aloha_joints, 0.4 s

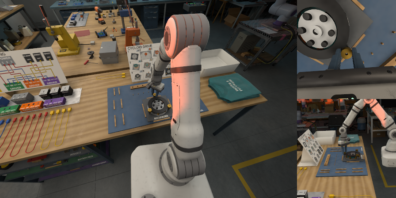R joints -3 30 115 4 36 -139, 531 33 75, -2 3 -100, 65 76 1, 25. Torso joints 544. Base. Head -6 52. Camera -2 142 708, 61 -7 -79, -11 -99 0
[-0.054, 0.527, 2.009, 0.062, 0.623, -2.428, 0.23, 0.544, 0.000, 0.000, 0.000, -0.112, 0.906]

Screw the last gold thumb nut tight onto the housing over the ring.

[-0.048, 0.516, 2.032, 0.084, 0.575, -1.598, 0.00, 0.544, 0.000, 0.000, 0.000, -0.113, 0.905]
